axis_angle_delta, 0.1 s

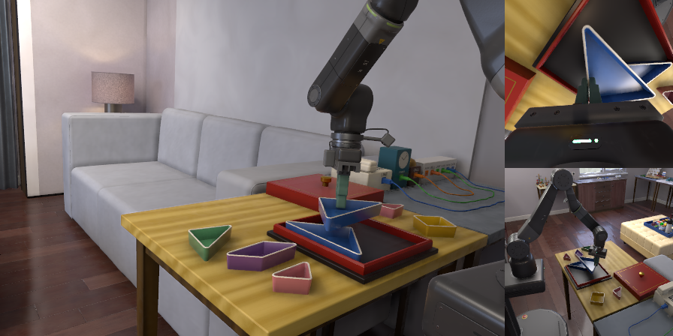R 512 -15 876, -9 6 -99, -86 50 11, 2. Base. Camera -138 549 1114, 87 -45 -20, -45 -89 6

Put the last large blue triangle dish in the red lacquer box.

position: -5.6 -1.8 -0.2; rotation: 0.00 0.02 -1.00 2.0; gripper: 0.0
